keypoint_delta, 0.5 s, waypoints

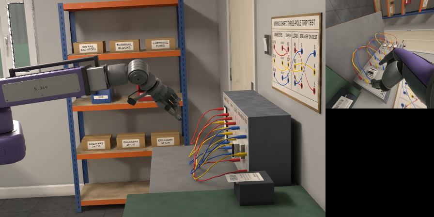R 38 316 1541, 67 73 -15, 3 17 98, 28, tips 15 15 122, 15 80 123, 6 36 87, -9 31 78, -18 32 70. Base. Camera 1391, -1 18 98, 100 5 0

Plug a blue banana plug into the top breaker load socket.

done
